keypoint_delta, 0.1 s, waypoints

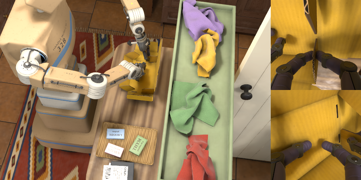R 57 1622 1003, 24 83 50, 36 -55 75, 17, tips 0 -16 144, 0 18 146. L 92 1601 1084, 30 94 -17, 14 14 98, 0, tips 0 6 145, 0 -8 146. Base. Camera 1646, 1 88 48, 100 -1 0

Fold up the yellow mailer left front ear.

R499510498488517476509486520t500473505i500500500 L499502500499501501499501501t500485492i500524487 B500500500
